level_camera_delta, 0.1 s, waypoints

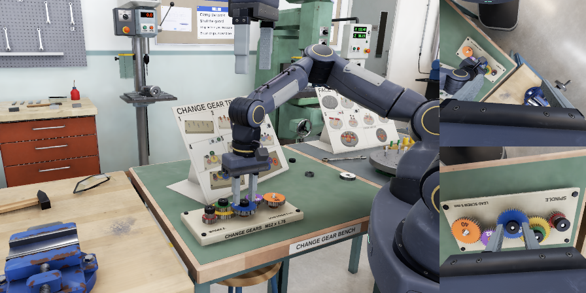R 66 377 798, 0 100 0, -90 0 -43, 34. L 60 32 601, 0 100 0, -42 0 -91, 110. Base. Camera 449, 0 29 96, 100 -1 0

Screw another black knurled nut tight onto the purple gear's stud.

R506467512500489500506 L500500500500500500500 B500500500
